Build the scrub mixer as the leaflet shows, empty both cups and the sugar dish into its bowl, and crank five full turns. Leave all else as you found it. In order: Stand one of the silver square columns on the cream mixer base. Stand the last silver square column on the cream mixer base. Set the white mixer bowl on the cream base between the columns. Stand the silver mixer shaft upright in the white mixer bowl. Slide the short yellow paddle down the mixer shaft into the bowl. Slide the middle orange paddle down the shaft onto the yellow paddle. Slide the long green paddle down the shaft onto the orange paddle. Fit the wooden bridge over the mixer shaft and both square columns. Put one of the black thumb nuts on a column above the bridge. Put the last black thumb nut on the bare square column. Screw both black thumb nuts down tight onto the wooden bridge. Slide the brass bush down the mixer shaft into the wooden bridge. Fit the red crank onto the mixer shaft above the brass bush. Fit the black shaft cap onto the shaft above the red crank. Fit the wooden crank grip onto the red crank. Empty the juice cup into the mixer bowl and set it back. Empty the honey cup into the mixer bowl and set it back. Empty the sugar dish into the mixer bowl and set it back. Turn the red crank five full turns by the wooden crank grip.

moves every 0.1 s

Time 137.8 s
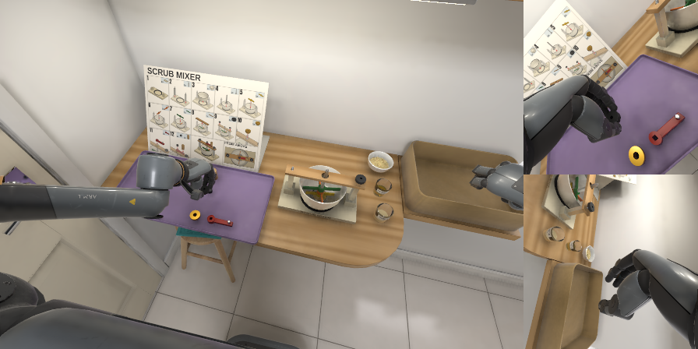C553 R624615329549575544437495578035t517521623i526572625m506573624r487541567e623550206 L458653357499600501458500409020t516473623i525437624m506436624r486457556e384562288 E511553

R468504505500498499500e495546496
R466502506500496499500e493543500
R466499507500495499500e493536503
R469498506500495500500e493530505
R474498505500496500500e494524505
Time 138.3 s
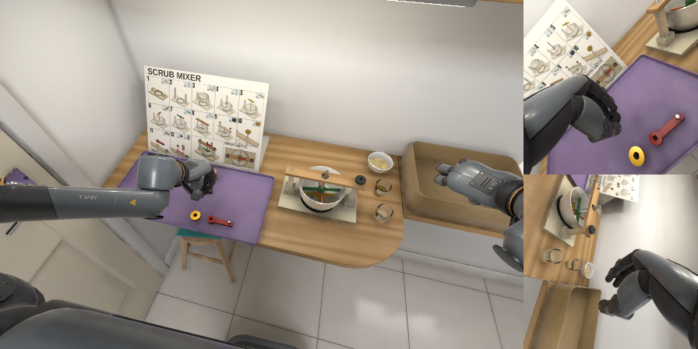C553 R607616332547575548431496573035t517521623i526572625m506573624r487541567e620572206 L458653357499600501458500409020t516473623i525437624m506436624r486457556e384562288 E511553

R481497504500497500500e496516505
R488498502500497500500e497509503
R495499500
R499500500
hold
hold
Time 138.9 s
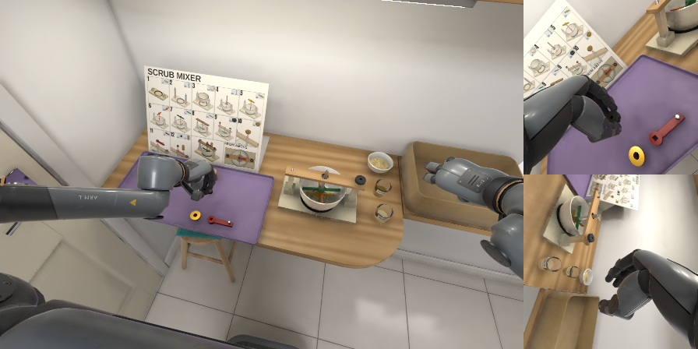C553 R602615333545574549429497570035t517521623i526572625m506573624r487541567e618578207 L458653357499600501458500409020t516473623i525437624m506436624r486457556e384562288 E511553

R497493502498499501500 L504490501
R492487505496497503500 L510481502500498500500
R485494510492494505500 L525479504500495500500e508500513
R480507515488492506500 L540482506500493500500e516509522
R478512518487490507500 L547484509500492500500t502490497i500505499m500505498
